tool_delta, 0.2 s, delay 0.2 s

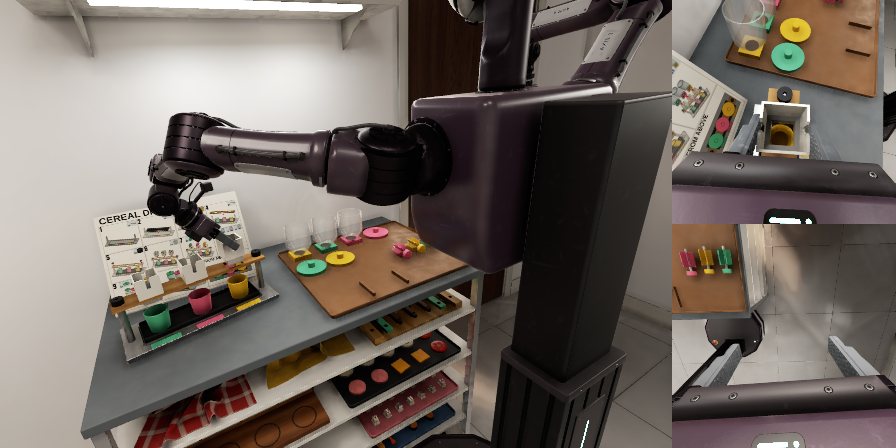R 548 144 1086, 0 100 0, 86 0 52, 110. L -327 366 863, 51 77 39, 61 0 -80, 56. Base. Camera 1355, -3 36 93, 100 8 0

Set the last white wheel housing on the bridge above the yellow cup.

R500500500 L493499508500500500493 B500500500
